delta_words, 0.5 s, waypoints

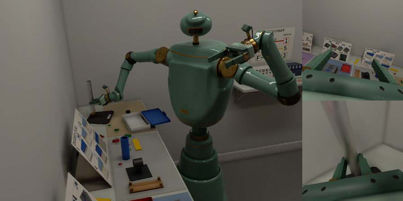R -470 727 1886, -94 27 20, 21 0 98, 31. L 247 255 1031, -90 29 -33, -33 5 94, 110. Base. Camera 1658, -2 36 93, 100 5 0

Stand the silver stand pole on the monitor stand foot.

R up 1 near 1 tipnear 1 open 11 L right 1
